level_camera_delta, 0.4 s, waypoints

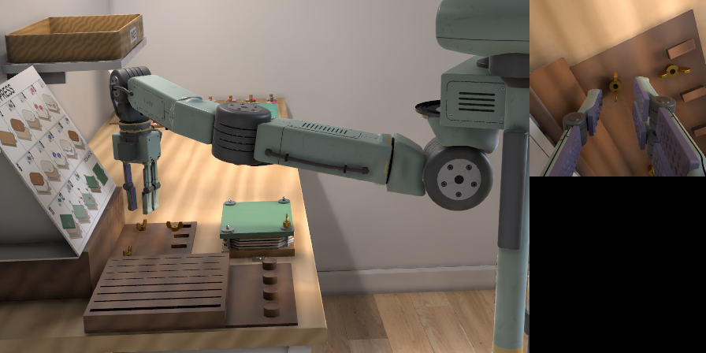R -274 527 1745, 1 100 0, 91 -1 -41, 31. Base. Camera 587, -1 27 96, 100 3 0

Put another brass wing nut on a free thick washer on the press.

R497540502500497501500 B500500500
